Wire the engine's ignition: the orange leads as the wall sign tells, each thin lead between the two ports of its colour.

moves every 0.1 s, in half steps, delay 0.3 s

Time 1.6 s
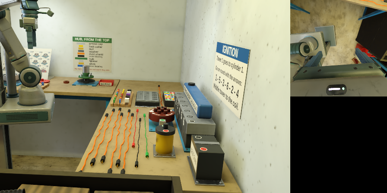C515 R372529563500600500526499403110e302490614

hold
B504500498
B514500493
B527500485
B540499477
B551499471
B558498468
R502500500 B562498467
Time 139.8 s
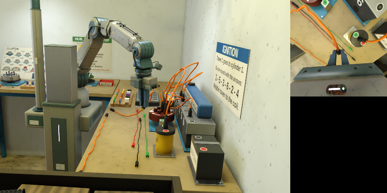C515 R505581522508599508573500432014e446504585

R580498563518522475500
R586506562516522473500
R592510561516522473500
R591518557515520476500
R586524550511518478500
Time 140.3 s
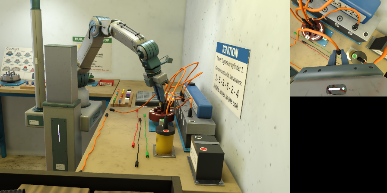C515 R527578540535591523555500416014e446502589

R575526539508514483500
R561524529504510487500
R545520519503508491500
R532514513503506493500
R515508508
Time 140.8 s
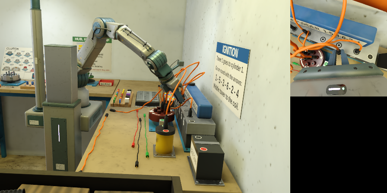C515 R549583553556579525541500409014e452505589

hold
hold
hold
hold
hold
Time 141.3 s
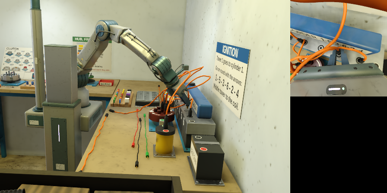C515 R555586556559577524538500407014e453507589

hold
hold
hold
hold
hold
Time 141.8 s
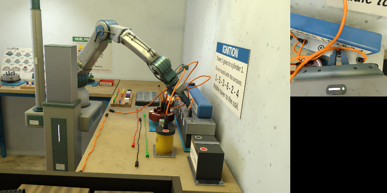C515 R555586556559577524538500407014e453507589

hold
R502506500
R502512500
R502514500
R500512500
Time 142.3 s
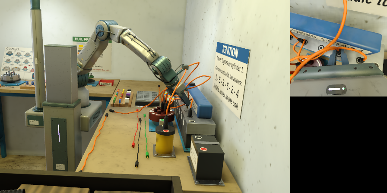C515 R555587556559577524538500407014e453507589

R498512500
R500512500
R500512500
R502514500
hold
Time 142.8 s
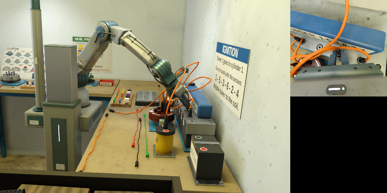C515 R555590556559577524538500407014e454508588

hold
R502518500
R502528500
R502530500
R502534500
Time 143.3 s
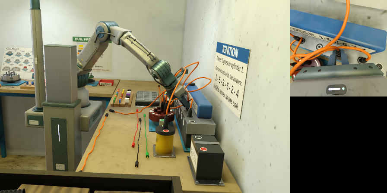C515 R555591556560576524538500407014e454508588

R502534500
hold
hold
R502512500
R502500500
R502496500
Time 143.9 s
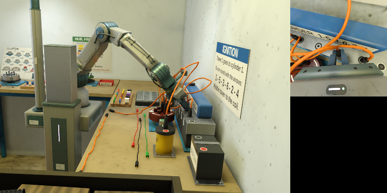C515 R555592556561575525538500407014e454509587

hold
hold
R500496500498500500510
R500496500500500498506
hold
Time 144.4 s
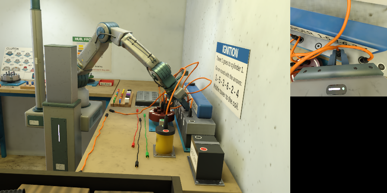C515 R555592556559577525538500407014e455509587

R500500498500500500500
hold
R500502502
hold
hold
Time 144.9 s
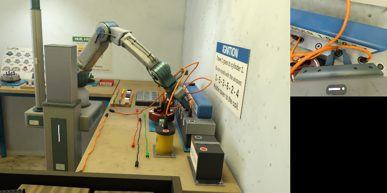C515 R555592555559577524538500407020e455509587

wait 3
R496494499
R491488495
R483480492
R476474491500502502500
R460474492497504507500
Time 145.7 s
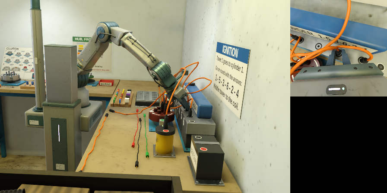C515 R554591555559577524538500407020e454508588

R445480494494508513500
R428486507493514521500
R420492520492520527500
R422498532490522530500
R427504541493522531500
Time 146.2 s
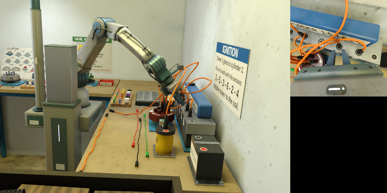C515 R544586553555581519534500406020e448500594

R432508547495520533500
R437510550495520533500
R439512554495522533500
R440512558497522533500
R440514558499522533500
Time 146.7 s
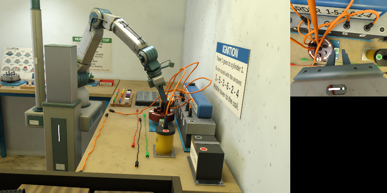C515 R524586563533594505515500401020e441491611

R442514557501520534500
R444516559501520534500
R444516561503522534500
R444514561505522532500
R444514559505520532500
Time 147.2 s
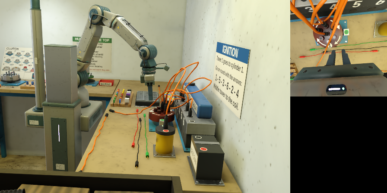C515 R509589578504600500495500400020e440489621

R446514559507520531500
R446516561509520531500e511504504
R448518560509522531500e514506502
R446518559511522531500
R448520558513520530500
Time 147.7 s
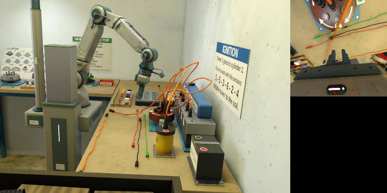C515 R494593595476597506476500403020e441489625

R449524554513520530500
R451528554513522530500
R453532552514522528500
R456536547516520526500
R462540540516518524500
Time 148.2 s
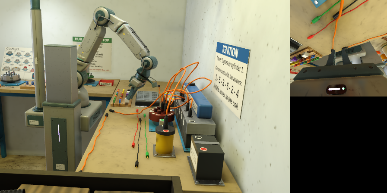C515 R480599610453585522457500410020e447492625

R471542533513516520500
R479540523513514516500
R486536514510510513500
R491528509507508509500
R495516505
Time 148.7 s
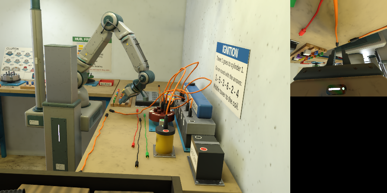C515 R470610621441569541442500418020e459499623

hold
hold
hold
hold
hold
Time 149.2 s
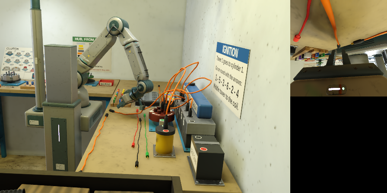C515 R468615623439564547439500421020e463503621

hold
R489508508
R478516517500502500500
R466524527500504500500
R458528533
R460526530500502500500
R469522525
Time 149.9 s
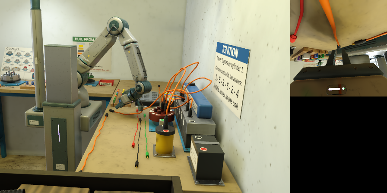C515 R464618626440564548438500422020e463503622

R480520517
R485518510
R491514505
R495510505
R498506502
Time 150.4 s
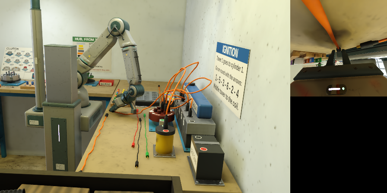C515 R456624632441564548437500422020e465504623

hold
R500504502500500500480
hold
R500504502
hold
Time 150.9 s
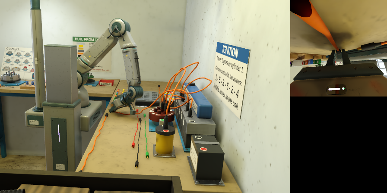C515 R455625632440564548437499422015e466505623

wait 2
R504484499495498495500
R508464497492496489500e449458510
R515446490487492482500e423442516
R527438480482488476500e412440519
R536440472480484473500e410446520
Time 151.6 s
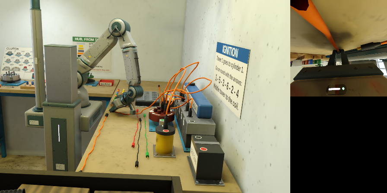C515 R456622632441566546438499422014e461500625

R542446469482484472500
R546450467481484470500
R548454467481484470500
R547456465483486468500
R549458464483486468500
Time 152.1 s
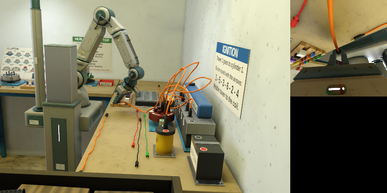C515 R465607626454584528448500415014e438487629

R549460464485484468500
R549462464485484468500
R551462462485484468500
R551462464487484468500
R551464464489484465500
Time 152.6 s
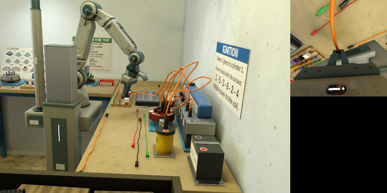C515 R478596616479597509460500408014e422483629

R553464464489486465500
R553466464491486465500
R553470466491484465500
R554476468493484465500
R556480469493484465500
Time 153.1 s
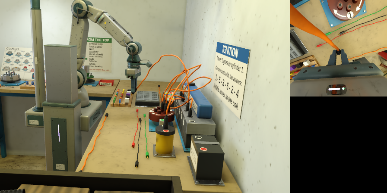C515 R492586606509600497474500404014e413481628

R560490471495484464500
R561502473497486466500
R557514477498488470500
R550524482498488472500
R545530487498490476500
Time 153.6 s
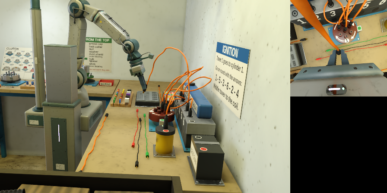C515 R507581598541591495488500401014e413481627

R541536490497492480500e547512479
R538540494498492484500
R528536496500494488500
R520528499500496490500
R510516500
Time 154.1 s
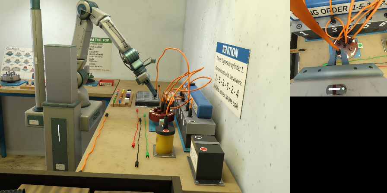C515 R520589594560580498497500400014e426484623

hold
hold
hold
hold
hold
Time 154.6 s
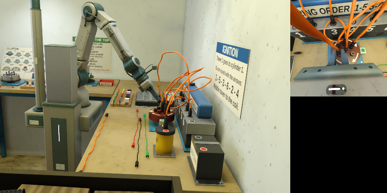C515 R523594593564577500499500400014e430485621

hold
R500506500
R500512500
R500514500
R500512500
R500510500
R500512500
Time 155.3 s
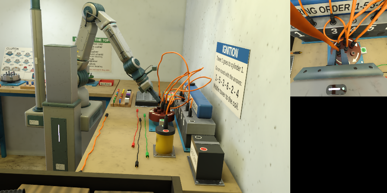C515 R523596593564577500500500400014e431486620

R500512500
R500512500
hold
hold
hold
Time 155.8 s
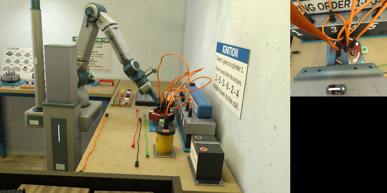C515 R523598593565576499500500400014e434486620

R500512500
R500522500
R500528500
R502530500
R502524500
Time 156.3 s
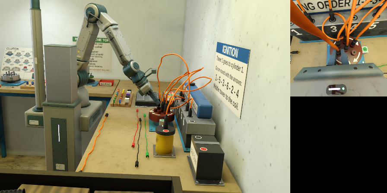C515 R523599593565576500500500400014e435487620

hold
hold
R502510500
R502500500
R500496500
hold
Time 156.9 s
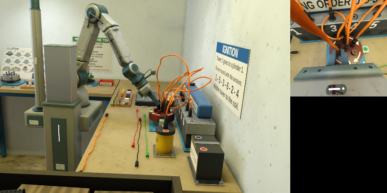C515 R523600593566575500500500400014e435487620

R500496500
hold
R500496500500500500510
R500496500500500500506
hold
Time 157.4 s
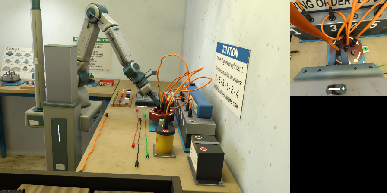C515 R523600593564577500500500400014e435487620

hold
hold
hold
R496496501
R490490501
R482480501
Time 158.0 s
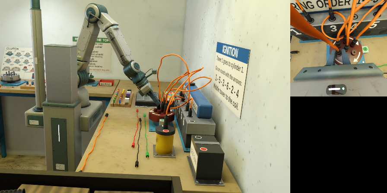C515 R523600593564577500500500400020e435487620

R474474500
R460476500501506506500
R447482500500514512500
R443488500500516516500
R447494500503518518500
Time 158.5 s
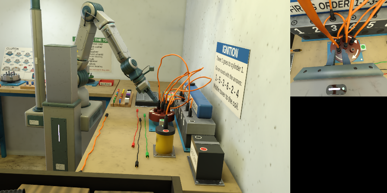C515 R517595593563578499498500400020e426484622

R451498499503520520500
R455500499503520522500
R455502497505522521500
R453506495506524523500
R451508495506528525500
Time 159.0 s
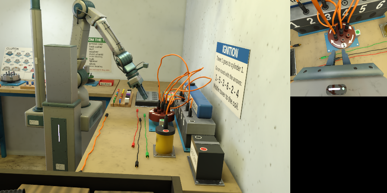C515 R503592594549587491482500402020e416482627

R453510495508528527500
R455510497510528527500
R455512499512528527500
R457512498512528525500
R459512498514528524500
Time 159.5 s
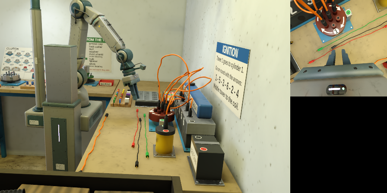C515 R492594592528595488461500408020e413481627

R459512498516528524500
R461512498517528522500
R461512498517528522500
R461514498519528521500
R462512500521528519500
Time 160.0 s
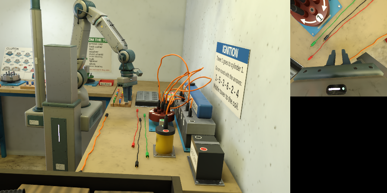C515 R480597592502600498436500423020e419482626

R464512499521528517500
R464512499521528517500
R464514499523528517500
R464514499524528515500
R464514499524528513500
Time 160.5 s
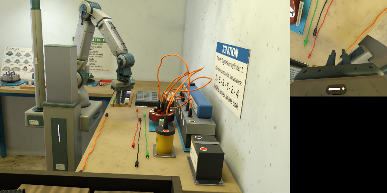C515 R470601591487597519419500442020e428484623

R465514499524528513500
R468514501524526511500
R470514502526526508500
R470516504527528508500
R470518504527528508500
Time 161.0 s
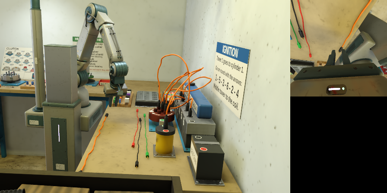C515 R460605591483588544406500465020e437488616

R475520506525526506500
R477520509525526504500
R484520513523524503500
R490520512520520501500
R494518511516516500500
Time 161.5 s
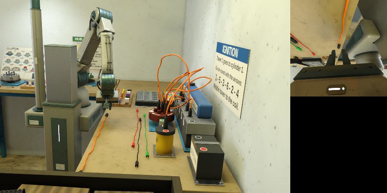C515 R453610593493574567401500489020e445495604

R498514510510512500500
R499510508506506499500
R499504504502502500500
hold
hold
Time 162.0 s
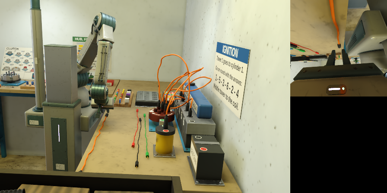C515 R451614595502565576400500503020e449500597

hold
hold
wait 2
R500508514
R500518528500498500500
R500526542
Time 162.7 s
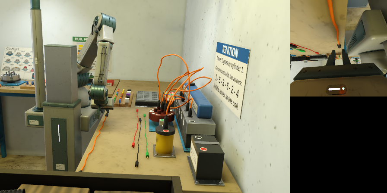C515 R451614596502565576400500503020e449500596

R499530549500496500500
R499528545
R499522536
R500518526
R499518518
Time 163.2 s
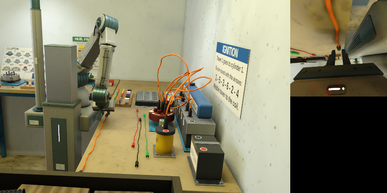C515 R451621606500565576400500501020e453502597

R500516512
R501512506
hold
hold
R500504502500500500480
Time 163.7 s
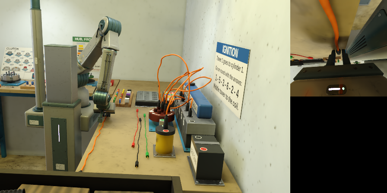C515 R451625611500564577400500501020e456504597

hold
hold
hold
hold
hold
R509486503494498499500
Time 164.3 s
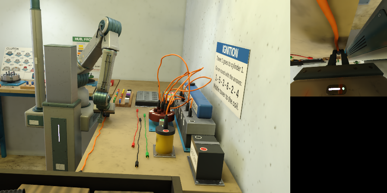C515 R451625611500564577400499501014e456504597

R517468506488496498500
R532448511478492499500
R551438515472490500500
R568438520467490499500
R578442521465490497500
R584444520465490497500
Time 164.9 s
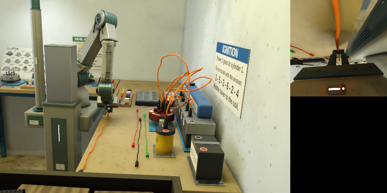C515 R458615613497575566400500495014e445493612

R588446519465490497500
R590450517465490495500
R591450513465490493500
R593450510465490493500
R594452508465490493500
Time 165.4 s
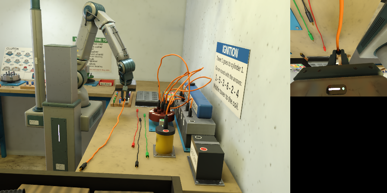C515 R480600618494592538401499486014e429484627

R596452504464490491500
R593450498462490492500
R591448488462490492500e525508517
R588448481464490489500e531510516
R584446467466490489500
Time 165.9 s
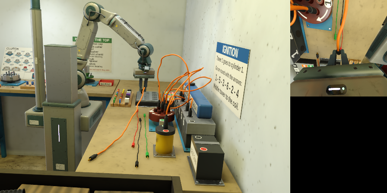C515 R503588620498600509403500477014e430485633

R579444460464490489500
R571446447464488487500
R558452443466486487500
R534468456470480486500
R516490473472476488500
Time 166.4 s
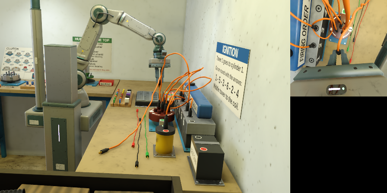C515 R527572611509596473406500467014e439488639

R515522478476474487500
R528548470480474489500
R545554449482480491500
R556548431487486492500
R559540424489490494500
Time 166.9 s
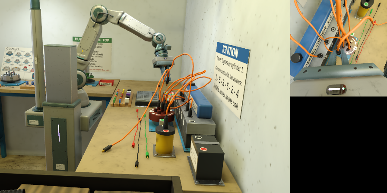C515 R535573602527585455415500448014e439488641

R557534425491494493500
R551526434493496493500
R542518445495496495500
R535510452495498495500
R523512466497498496500
